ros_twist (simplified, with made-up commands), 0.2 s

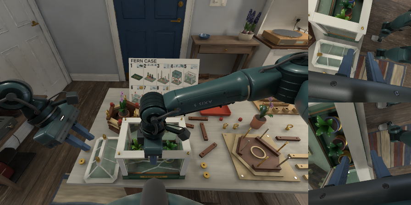R 351 2 191, -1 0 -100, -100 0 1, 44. L 351 200 261, -1 -49 -87, -100 -1 2, 26. Base. Head 0 42. Camera 113 0 634, 74 0 -67, 0 -100 0

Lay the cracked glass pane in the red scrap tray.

right_twist: {linear: {x: 0.002, y: -0.001, z: -0.033}, angular: {x: 0.00, y: 0.00, z: 0.00}}
right_gripper: {position: 0.044}
left_twist: {linear: {x: 0.000, y: 0.000, z: 0.000}, angular: {x: 0.00, y: 0.00, z: 0.00}}
left_gripper: {position: 0.026}
cmd_vel: {linear: {x: 0.000, y: 0.000}, angular: {z: 0.00}}
head: {pan: 0.00, tilt: 0.00}
